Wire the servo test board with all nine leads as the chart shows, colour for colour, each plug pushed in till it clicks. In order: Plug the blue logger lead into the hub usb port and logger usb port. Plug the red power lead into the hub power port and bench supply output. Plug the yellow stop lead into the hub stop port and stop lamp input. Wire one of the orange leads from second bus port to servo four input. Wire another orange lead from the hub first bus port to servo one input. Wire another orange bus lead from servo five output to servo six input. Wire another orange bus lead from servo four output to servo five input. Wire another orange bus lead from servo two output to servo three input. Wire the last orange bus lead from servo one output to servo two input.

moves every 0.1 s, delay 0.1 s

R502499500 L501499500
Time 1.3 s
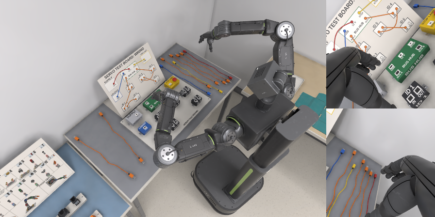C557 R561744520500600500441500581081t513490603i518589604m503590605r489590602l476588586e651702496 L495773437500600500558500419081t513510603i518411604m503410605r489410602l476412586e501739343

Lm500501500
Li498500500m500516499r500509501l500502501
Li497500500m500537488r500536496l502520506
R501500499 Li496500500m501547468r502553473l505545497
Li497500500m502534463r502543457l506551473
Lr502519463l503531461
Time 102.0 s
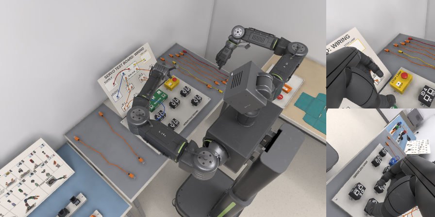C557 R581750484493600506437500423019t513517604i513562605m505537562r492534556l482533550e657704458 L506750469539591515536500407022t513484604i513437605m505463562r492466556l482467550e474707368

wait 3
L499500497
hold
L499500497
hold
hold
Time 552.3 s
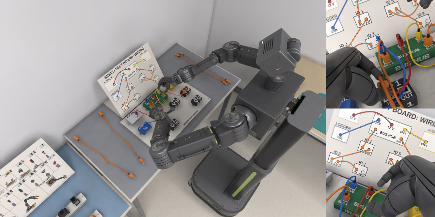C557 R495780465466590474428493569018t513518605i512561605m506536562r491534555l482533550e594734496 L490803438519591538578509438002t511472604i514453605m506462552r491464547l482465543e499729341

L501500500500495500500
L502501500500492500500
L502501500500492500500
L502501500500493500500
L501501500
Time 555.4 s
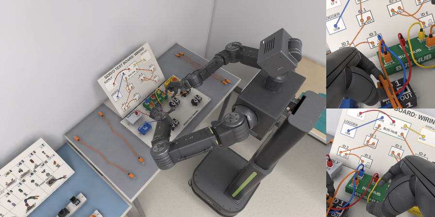C557 R507780455466590474428493569018t513518605i512561605m506536562r491534555l482533550e598736497 L490803438518590539581509442002t512472604i514453605m506462552r491464547l482465543e499730341

hold
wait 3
R499500500
R499501500
hold
hold
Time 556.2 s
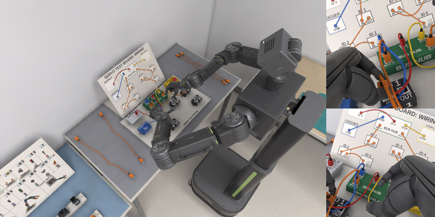C557 R507780455466590474428493569018t513518605i512561605m506536562r491534555l482533550e598737497 L490803438518590539581509442002t512472604i514453605m506462552r491464547l482465543e499730341

hold
R504500504 L501504500
R508499509 L500503500
R515498517 L500501500
R521498525e524494518 L500498500
R526497530e530492521 L500495501
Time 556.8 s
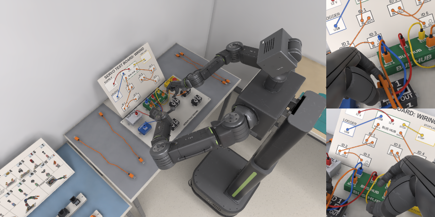C557 R508780457466590474428493569018t513518605i512561605m506536562r491534555l482533550e601737499 L490803438518590539581509442002t512472604i514453605m506462552r491464547l482465543e499730341

R528497532e533490522 L500493502
R527497529 L499491502
R523497524 L499491502
R516498515
R509499509 L500496501t506480493i503519491
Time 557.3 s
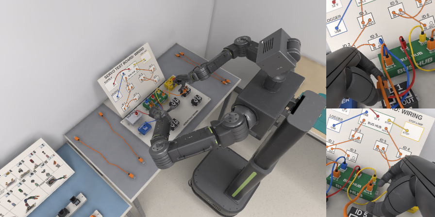C557 R518779469466590474428493569018t513518605i512561605m506536562r491534555l482533550e613734506 L489801438518591538581509442002t509472604i514452605m506462552r491464547l482465543e499729341

hold
L500499500
hold
hold
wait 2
R502499499
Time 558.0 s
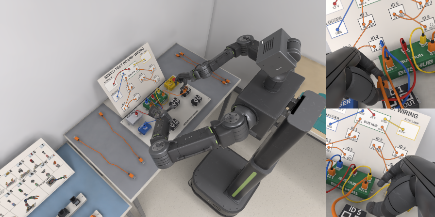C557 R520779471466590474428493569018t513518605i512561605m506536562r491534555l482533550e616733508 L489800439518591538581509442002t510472604i515452605m506462552r491464547l482465543e498728341

hold
Lt507480493
hold
hold
hold
hold
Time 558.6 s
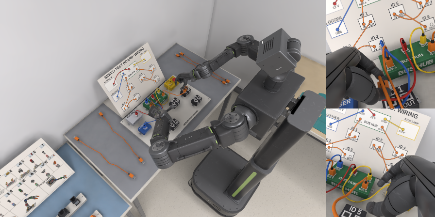C557 R521779471466590474428493569018t513518605i512561605m506536562r491534555l482533550e616733508 L489800439518591538581509442002t512472604i515452605m506462552r491464547l482465543e498728341

R500500498 L501500500500498498500t505480493i502518492
R499500497 L500502500500496496500t505482494i502517493
R497500495 L500504499500494493500t504483494i502516494
R496499494 L501505498500493491500i503515494
R496499494 L504504497500494492500t502484494
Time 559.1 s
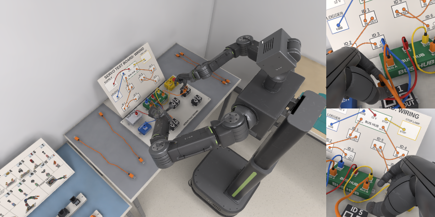C557 R520779470466590474428493569018t513518605i512561605m506536562r491534555l482533550e615733507 L488801439521590539584504445003t514472605i515452606m506462552r491464547l482465543e498729341

L506502495
L509500493500498497500t501485495i501515494
L510500492
L510500492i501514494
L509500493e501499497
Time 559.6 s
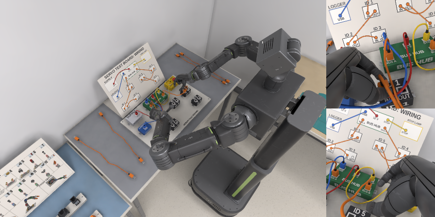C557 R519779469466590474428493569018t513518605i512561605m506536562r491534555l482533550e613734506 L491802437525588540586499449003t513472605i514452606m506462552r491464547l482465543e499729340

Le500498499
L503499499
L499499502
L497499504
L495499505
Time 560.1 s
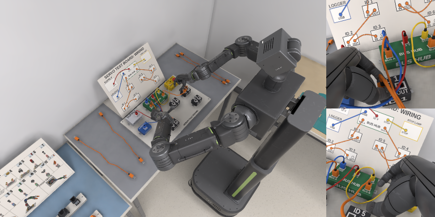C557 R519779469466590474428493569018t513518605i512561605m506536562r491534555l482533550e613734506 L492802436525588540586499449003t513472605i513452605m506462552r491464547l482465543e499728339

L495500505
L496499504
L498499503
Lt501486495
hold
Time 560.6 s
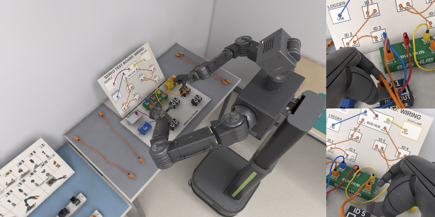C557 R519779469466590474428493569018t513518605i512561605m506536562r491534555l482533550e613734506 L490802437525588540586499449003t513472605i513452605m506462552r491464547l482465543e499728341

hold
L501499500500503501500t501485495i503515494
L501500500501506502500
L501500500501510504500
L501501499501513505500
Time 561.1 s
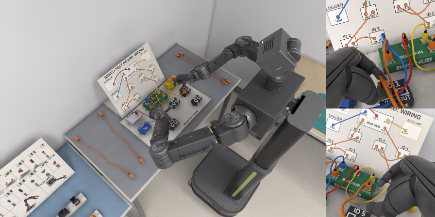C557 R519779469466590474428493569018t513518605i512561605m506536562r491534555l482533550e614734506 L490802437525588540584500446003t512472604i515452605m506462552r491464547l482465543e499728341

L501501499501513505500
L501503499501512504500
L500502500501509503500t504484495i501516493
L501502500500507501500
L501501500
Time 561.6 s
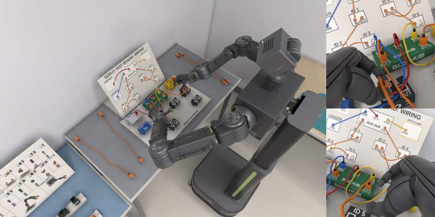C557 R519779469466590474428493569018t513518605i512561605m506536562r491534555l482533550e614734506 L490803437527589537574505433002t511472604i516452606m506462552r491464547l482465543e498727341

L501501500
L501501500500499500500
L501501500500496500500
L501501500500494500500
L502501499500493500500i499515494
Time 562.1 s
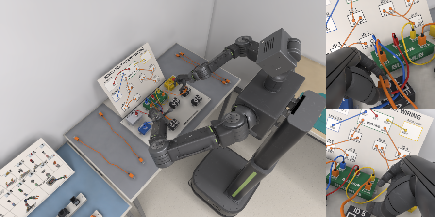C557 R519779469466590474428493569018t513518605i512561605m506536562r491534555l482533550e614734506 L490803437527589536574505433002t512472604i517453605m506462552r491464547l482465543e498727341

L501501500
hold
L501502500500502500500
L501502499500505500500
L500502499500507500500
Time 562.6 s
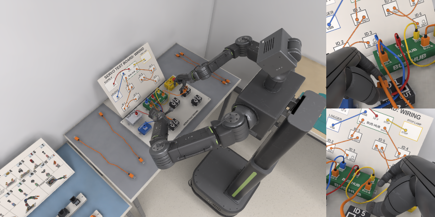C557 R519779469466590474428493569018t513518605i512561605m506536562r491534555l482533550e614734506 L490803437526589537577505436003t512472605i513452605m506462552r491464547l482465543e499728341

L500501500500506501500
Lt501484494
L501501500500501500500
L501502499500498500500
L501503499500496500500
